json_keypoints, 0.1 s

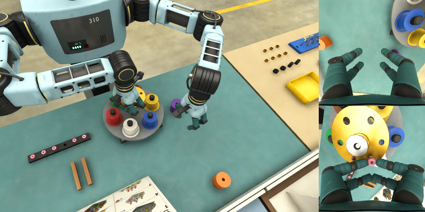R 383 47 170, 0 0 -100, 87 50 0, 12, tips 19 -14 109, 19 15 109, -19 7 108, -19 -7 108. L 522 228 179, 0 -1 -100, -98 -18 1, 40, tips 19 28 131, 19 -29 131, -19 -28 131, -19 28 131. Base. Camera 751 -51 783, -45 29 -84, 44 89 7
{"right": {"points": [382.9, 46.5, 289.6, 369.1, 38.4, 169.5, 397.0, 54.6, 169.6], "thumb": [18.6, -13.9, 108.9], "index": [18.6, 14.6, 108.8], "middle": [-18.6, 6.6, 108.2], "ring": [-18.6, -6.6, 108.4]}, "left": {"points": [522.2, 229.1, 298.8, 492.1, 223.2, 179.0, 551.2, 233.7, 178.7], "thumb": [18.6, 27.7, 130.8], "index": [18.6, -28.6, 130.9], "middle": [-18.6, -27.7, 130.9], "ring": [-18.6, 27.7, 130.7]}, "base": [0.0, 0.0, 0.000]}

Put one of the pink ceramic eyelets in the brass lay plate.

{"right": {"points": [382.8, 46.1, 282.6, 370.6, 39.0, 162.6, 395.6, 53.4, 162.6], "thumb": [18.6, -12.4, 107.9], "index": [18.6, 13.0, 107.7], "middle": [-18.6, 5.2, 107.1], "ring": [-18.6, -4.6, 107.0]}, "left": {"points": [522.1, 228.8, 298.9, 492.1, 223.1, 179.0, 551.1, 233.6, 178.7], "index": [18.6, -28.3, 130.9], "middle": [-18.6, -28.4, 130.7], "ring": [-18.6, 28.1, 130.8]}, "base": [-0.1, -0.1, 0.000]}
